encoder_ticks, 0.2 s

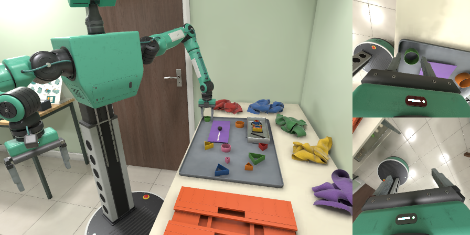R joints 14 86 -18 132 -96 90 -137, 382 -409 281, 0 0 -100, 0 -100 0, 110. L joints 46 105 -110 108 78 -27 -54, 173 632 37, 0 -1 -100, 88 47 0, 55. Torso joints 762. Base. Camera 1008 -503 640, -65 65 -39, 73 69 -7
2208,3023,1845,3550,961,3072,491,110,2571,3243,798,3282,2930,1741,1437,55,762,0,0,2048

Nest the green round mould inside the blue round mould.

2207,3024,1845,3550,961,3071,492,110,2569,3236,795,3276,2927,1746,1442,55,762,0,0,2048
